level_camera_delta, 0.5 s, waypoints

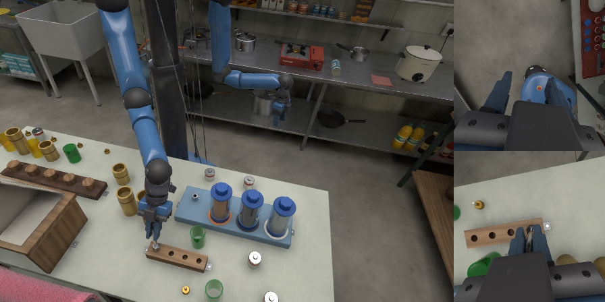R -194 795 401, -11 89 -45, -97 0 23, 15. L 325 833 1078, 7 100 -6, -62 0 -79, 56. Base. Camera 925, 4 70 71, 100 -6 0

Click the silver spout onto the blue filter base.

R500481500500500500485 L500500500 B500500500
